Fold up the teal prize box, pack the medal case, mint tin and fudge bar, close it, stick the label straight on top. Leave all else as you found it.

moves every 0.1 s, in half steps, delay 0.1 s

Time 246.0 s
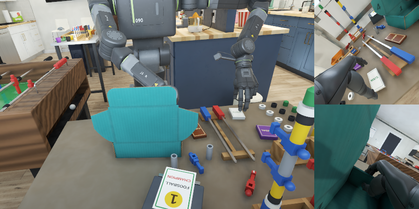C529 R458605382454585475412452496014t514532624i524563625m506560624r490545557l478542551e449539439 L575600426500600498508502600092t515507625i524400626m506400625r490460566l479461560e614508505

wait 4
R494516503t501497500i500502500m500503500r500497502l500499501e494516505
R494504503t501496500i500503500m500505501r500497503l500500503e483516500
R494494503t501496500i500504500m500506501r501495506l500499503
R496486501m500504501r501497506l501498506
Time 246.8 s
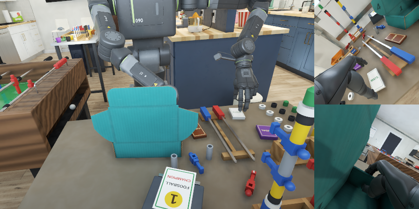C529 R458605382455586475412452495020t515529624i523565625m506564624r490543558l478541552e448540439 L575600426499600498508502600092t515507625i524400626m506400625r490459566l479461560e614508505

R497486500t500498501r500499507
R499490501r500499504l500500503
Rr500500502l500500502
hold
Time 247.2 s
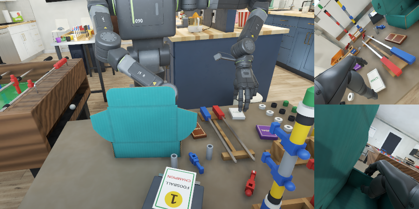C529 R457603382455585473412452496026t515526624i524568625m506567625r490540566l478540558e445539438 L575600426499600498508502600092t515507625i524400626m506400625r490460566l479461560e614508505

hold
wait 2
R496498501
hold
hold
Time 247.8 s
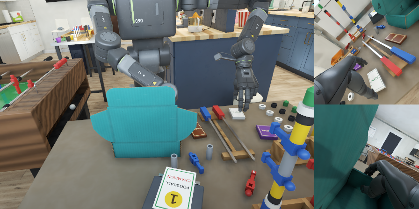C529 R457603382455585473412452496027t515526625i524568625m506567625r490540567l478539559e445539438 L575600426499600498508502600092t515507625i524400626m506400625r490460566l479461560e614508505

hold
R493470501503498489500t500498500i500502501m500502501e461470476 L497524503t500499500i500501500m500502500
R486444502506496478500t500497500i500503501m500503501e422440455 L496548501500502500500t500496501l500500499
R476430506509488472500t500492500i500508500m500509500e394426452 L496560501t500499500m500501500l501500500
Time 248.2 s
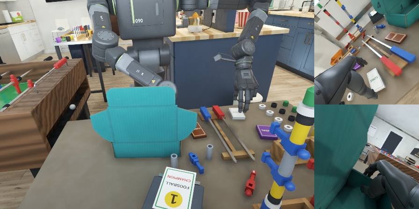C529 R457600382459587473410456495029t515525625i524569625m506568625r490540567l478539559e443538437 L575603426499600498508502600090t515506625i523401626m506401625r490460566l479461560e614509505

R469442513512478475500t500493500i500507500 L497548500t500497500m500501500
R464450517513470482500 L499528501t500494501i500503501m500503500r500500498l500500498
R461458520513464488500i500502500 Lt499498500i500504500m500505500r500501500l499500500
R461464520513462490500 Lt499498499m500505500r500500501
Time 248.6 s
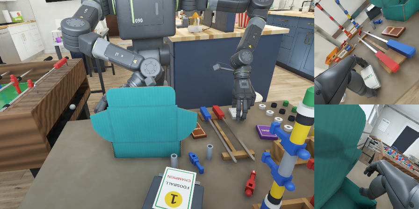C529 R452590384476594475407471478043t515518625i524576626m506577625r490540567l478539559e422526430 L575611426499600498509502600083t516501625i523402626m506403625r490460565l479461559e612514501

R458466517513462490500t500498500i500501500m500501500 Lm500505500l500500501
R460468516513462493500t500493500i500507500m500507500 Lt500498499i500502499m500505500
R460472513511462495500t500492500i500508500m500507500e419456513 Lt500496500i500503500m500505500
R464476512513460496500m500506500 Lt500494500i500504500m500505500
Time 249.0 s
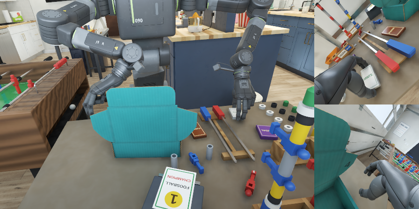C529 R445583388487597479415478453052t515514625i524580626m507581625r490540567l478539559e403519430 L575611426499600498509502600076t515499624i523407625m506410625r490460566l478461559e612514501

R466478508511460497500 Lt500499500i500505500m501500500
R469482505510460499500
R470486503508460500500 L497496503i500504500
R472486502508460500500 L499486501t500493501i500499500m499502500r500500499
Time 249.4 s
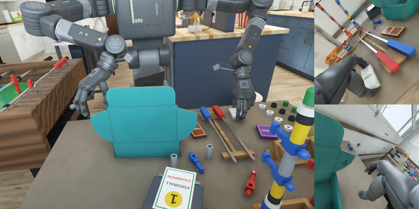C529 R439580389494598483430484430060t514509625i524584625m507584625r490540567l478539559e389511434 L575611426499600498509502600073t515499624i523411625m507410625r490460566l478461559e612514501

R472486502508460500500 L499472501t501488500i500501500m499505499r500500497l501500498
R470486501508460500500e444472534 L499446501t501485500i500504500m499506499
R470488501508460500500 L499430501t500488500i500506500m500507499r500500497l501500497
R473486501508460500500 L499444501t500488500i500507500r500500497
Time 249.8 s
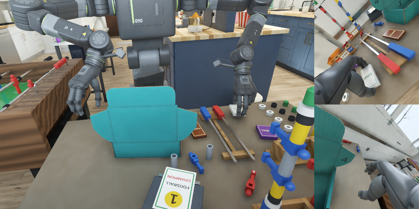C529 R434578389497599488452488413060t514509625i524584625m507584625r490540567l478539559e378507440 L575605426499600498509502600071t515496624i523410625m506410625r490460564l479461558e613512503

R473486501508460500500 Ll501500498
R473486501508460500500 Lr500500497l500500498
R472488499508460500500 L499498501
R472488499508460500500 Lr500500497l500500498
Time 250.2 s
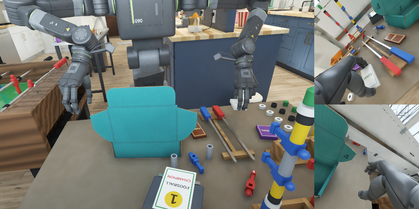C529 R429575389499600493477494403060t514509625i524584625m507584625r490540567l478539559e368503448 L575600426500600498509502600070t515496624i524410625m506410625r491460560l479461555e614509505

R475488499508462500500
R482492501506474500500 Lr499499497l500499498
hold
L500498500
